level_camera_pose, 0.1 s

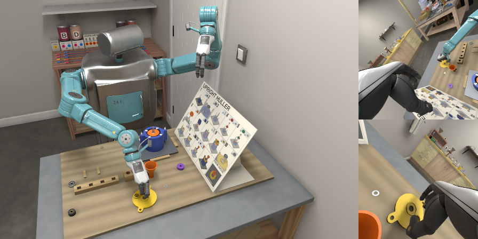R -134 828 726, 0 100 0, 40 0 -92, 29, tips 16 16 107, 16 78 108, 6 43 74. L 94 432 1020, 0 100 0, 14 0 99, 68, tips 15 -5 124, 23 -88 126, 7 -88 125. Base. Camera 881, 1 55 83, 100 -1 0
R467707432500600500540500408029t500500500i500500500m500500500 L524608505500600500514500599068t500500500i500500500m500500500 B500500500

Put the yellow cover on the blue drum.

R467710429500600500537500407030t500499500 Lm500501500
